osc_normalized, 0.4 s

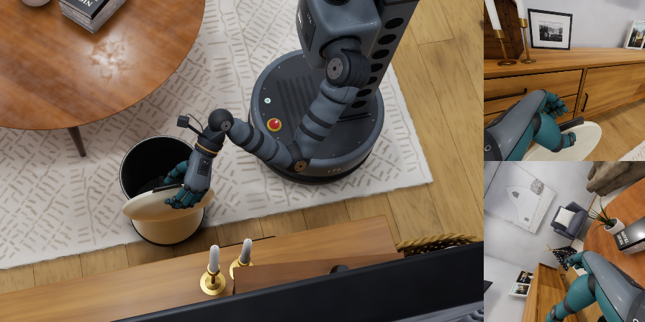R 447 -117 864, 66 75 4, 74 -63 -24, 96, tips 15 -12 123, 21 106 124, 4 106 125, -13 107 122, -28 104 102. L 545 346 615, 67 1 -74, -9 -99 -9, 42, tips 15 -18 125, 21 -75 125, 4 -75 125, -12 -76 122, -28 -78 109. Camera 587 965 2254, -13 -37 -92, -97 22 5

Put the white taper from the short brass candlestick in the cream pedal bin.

[0.000, 0.000, 0.000, 0.000, 0.000, 0.000, -1.00, 0.000, 0.000, 0.000, 0.000, 0.000, 0.000, 0.000, 0.000, 0.000, 0.000, 0.000, 0.000, 0.000, 0.000, 0.000, -0.006, -0.034, 0.311, 0.016, -0.022, -0.040, 0.12, 0.000, 0.000, 0.000, 0.000, 0.000, 0.000, 0.000, 0.000, 0.000, 0.000, 0.000, 0.000, 0.000, 0.000, 0.000]
